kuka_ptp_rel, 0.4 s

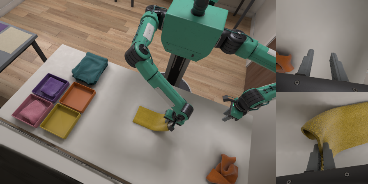R joints 101 -7 -121 78 -75 75 -104, 564 79 79, 1 -24 -97, 2 -97 24, 6. L joints 86 80 -84 128 91 -85 -47, 445 363 193, 9 -10 -99, -99 8 -9, 34. Torso joints 609. Base. Camera 977 18 1049, -47 -17 -86, -40 91 4

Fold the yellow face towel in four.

R: PTP_REL {A1 1.87, A2 5.07, A3 1.51, A4 4.99, A5 -0.09, A6 -2.04, A7 -0.12}
R: GRIP(4.6)
